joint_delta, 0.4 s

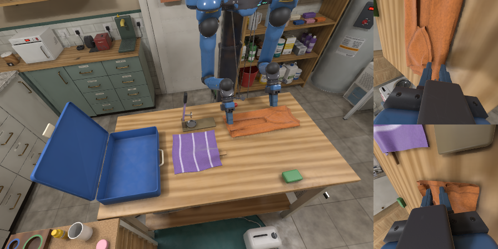R joints -9 -6 129 -5 -87 98, 495 -170 35, 59 1 -81, -81 0 -59, 20. L joints -20 -17 140 -12 -89 -73, 414 139 43, 59 0 -81, -81 0 -59, 22. Torso joints 636. Base. Camera 1157 -458 837, -66 2 -75, 13 99 -8

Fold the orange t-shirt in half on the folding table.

R502503498501499499500 L501501499500500500500 B500500500
